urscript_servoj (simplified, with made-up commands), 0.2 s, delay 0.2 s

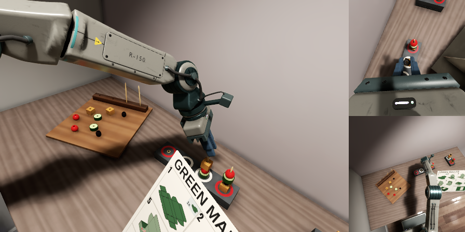R joints 22 53 6 64 -35 45 -115, 729 -317 151, 23 -44 -87, -89 -45 0, 18. Torso joints 585. Base. Camera 363 -480 547, 61 51 -61, 68 -72 8
servoj([0.3898, 0.9334, 0.0981, 1.1149, -0.6165, 0.7939, -2.0105])
rq_move(214)
set_torso([0.585])
set_base([0.000, 0.000, 0.0000])

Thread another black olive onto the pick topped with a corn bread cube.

servoj([0.3835, 0.9610, 0.0857, 1.1252, -0.6282, 0.7580, -1.9866])
rq_move(221)
set_base([0.000, 0.000, -0.0002])
